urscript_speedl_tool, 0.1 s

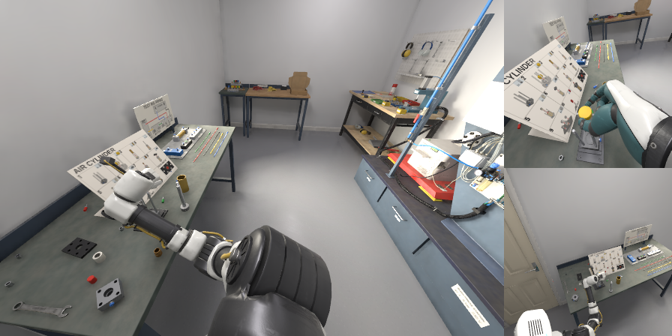R -438 442 501, -67 71 20, 27 -1 96, 15, tips 16 26 124, 15 66 125, 7 44 65, -10 42 57, -21 41 52. Base. Head -74 35. Camera 1510, 1 58 82, 100 -1 0

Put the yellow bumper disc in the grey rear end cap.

speedl(in_tool([-0.021, -0.013, 0.025, 0.13, 0.02, -0.10]), a=5)
rq_move(254)
set_thumb([0.000, 0.000, 0.000])
set_index([0.000, 0.000, 0.000])
set_middle([0.000, 0.000, 0.000])
set_ring([0.000, 0.000, 0.000])
set_little([0.000, 0.000, 0.000])
set_base([0.000, 0.000, 0.00])
set_head([0.00, 0.00])
